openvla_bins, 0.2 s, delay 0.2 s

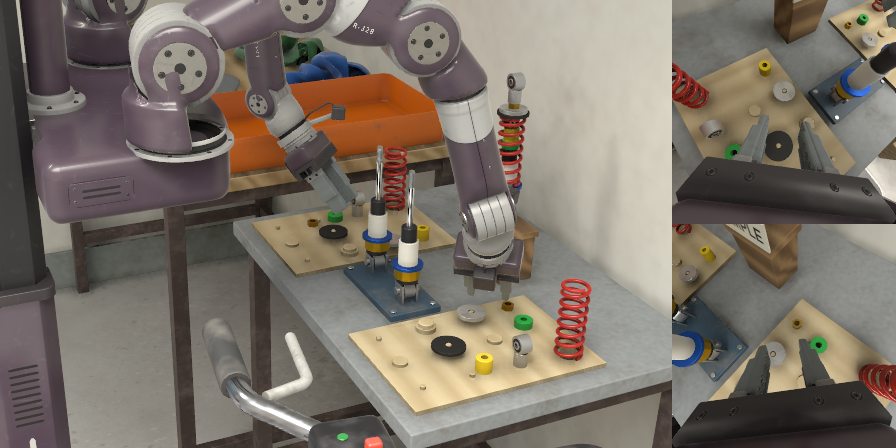R 233 95 1617, 13 50 86, 97 13 -22, 42. L 13 -43 1880, 58 80 14, -34 40 -85, 42. Base. Camera 840, 1 -90 -43

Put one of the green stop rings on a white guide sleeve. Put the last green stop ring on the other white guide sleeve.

141 132 131 124 135 134 113 126 126 147 129 99 121 115 128 128 128
